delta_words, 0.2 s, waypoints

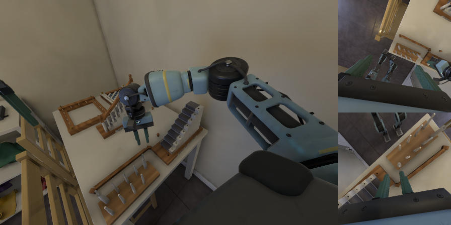R -113 399 311, 9 97 -23, -95 2 -31, 26. L -320 156 124, 0 100 0, 54 1 84, 110. Base. Head -29 38. Camera 606, 0 62 79, 100 0 0

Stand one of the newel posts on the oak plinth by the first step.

R left 12 down 15 near 14 cw 1 L right 0 B500500500
